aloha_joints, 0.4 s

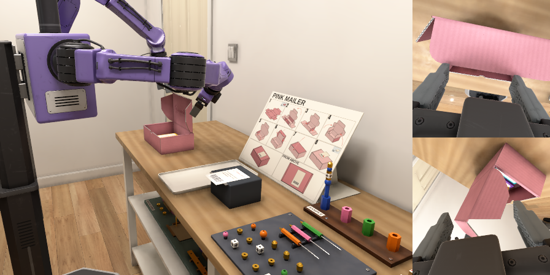R joints 87 47 85 93 -36 -56 93, 553 -64 210, 6 76 -64, -76 -38 -53, 94. L joints 159 -11 10 108 20 -48 17, 498 140 254, 15 -1 -99, -8 -100 0, 94. Torso joints 786. Base. Camera -115 -1159 474, 51 80 -30, 84 -54 0
[2.777, -0.188, 0.183, 1.891, 0.344, -0.830, 0.289, 1.00, 1.522, 0.828, 1.478, 1.621, -0.635, -0.983, 1.629, 1.00, 0.786, 0.000, 0.000, 0.000]

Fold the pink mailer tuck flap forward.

[2.690, -0.206, 0.180, 1.920, 0.319, -0.701, 0.248, 1.00, 1.520, 0.826, 1.479, 1.615, -0.631, -0.987, 1.626, 1.00, 0.786, 0.000, 0.000, 0.000]
